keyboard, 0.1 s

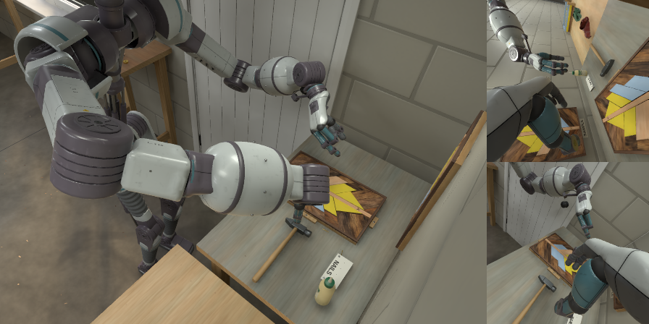R 196 818 614, 0 100 1, 44 -1 90, 86, tips 21 5 153, 34 111 155, 9 111 155. L 333 800 849, 70 62 -36, 39 9 92, 47, tips 22 -12 152, 22 -105 154, 9 -54 92. Base. Camera 1897, 2 73 69, 100 -3 0

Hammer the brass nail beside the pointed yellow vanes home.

R> s1 L> thumb 1 2 1
